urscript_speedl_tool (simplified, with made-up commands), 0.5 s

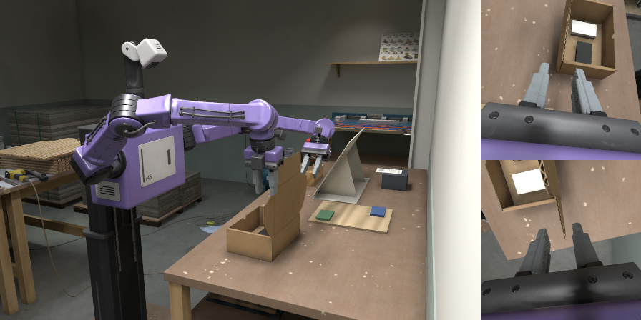R 68 332 1043, 8 98 15, 88 0 -48, 34. L 240 374 1357, -37 64 -67, -88 0 48, 34. Base. Camera 574, 0 23 97, 100 1 0

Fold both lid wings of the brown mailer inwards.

right: speedl(in_tool([0.004, 0.001, 0.082, 0.00, 0.00, -0.02]), a=5)
right: rq_move(196)
left: speedl(in_tool([-0.004, 0.000, 0.079, -0.01, -0.01, -0.01]), a=5)
left: rq_move(197)
set_base([0.000, 0.000, 0.000])
